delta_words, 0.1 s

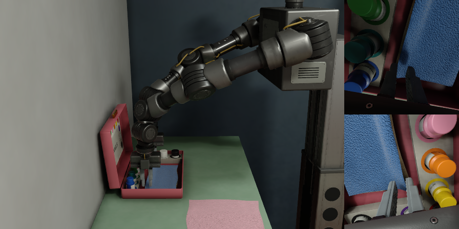R -105 681 1534, 1 100 -1, -100 1 3, 16. L -113 681 1324, 0 100 0, 100 0 -2, 16. Camera 723, -1 30 96, 100 2 0

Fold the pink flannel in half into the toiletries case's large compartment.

R left 1 up 20 away 1 tipaway 0 L left 1 up 20 near 1 tipaway 0
